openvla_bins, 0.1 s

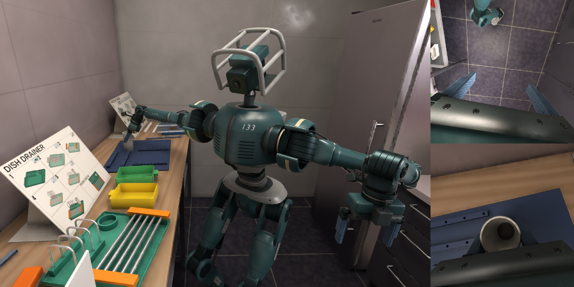R -555 -29 1496, -53 82 23, -15 -35 92, 54. L 377 243 610, -3 93 36, 100 5 -4, 110. Base. Camera 604, 3 -93 -35

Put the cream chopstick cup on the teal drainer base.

128 119 125 128 128 128 115 128 128 128 128 128 128 255 128 128 128
